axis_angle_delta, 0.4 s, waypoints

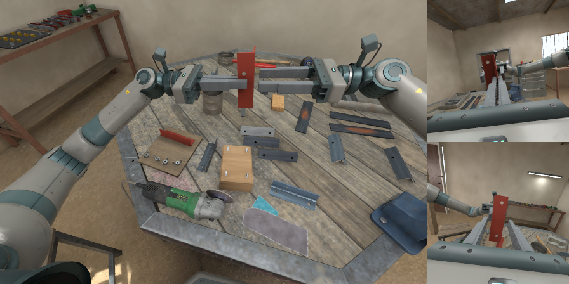R 590 -23 357, 0 99 -11, 100 0 -1, 58. L 572 29 352, 0 -99 12, -100 0 0, 3. Base. Head 11 47. Camera 134 16 599, 66 13 -73, 20 -98 0

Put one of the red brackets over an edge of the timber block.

right position: -0.1 1.4 -0.2; rotation: -0.78 -0.54 -0.31 0.3
left position: -0.1 -0.1 0.2; rotation: 0.12 0.98 -0.18 0.4; gripper: 0.0
base: 0.0 0.0 0.0
head: -0.1 0.0
